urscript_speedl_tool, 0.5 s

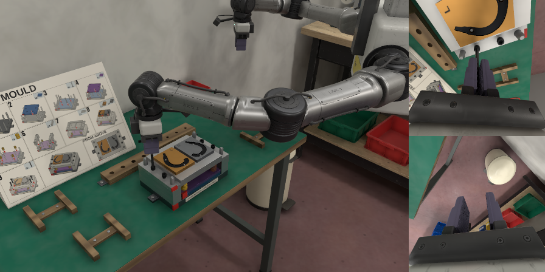R 151 567 1499, 0 100 0, -3 0 100, 31. L -139 598 826, -2 100 0, 22 0 -98, 6. Base. Camera 754, 0 56 83, 100 -1 0

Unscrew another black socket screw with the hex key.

speedl(in_tool([0.000, 0.000, 0.000, 0.00, 0.00, 0.00]), a=5) # right
rq_move(172) # right
speedl(in_tool([0.000, 0.000, 0.007, 0.00, 0.00, -0.12]), a=5) # left
rq_move(255) # left
set_base([0.000, 0.000, 0.000])
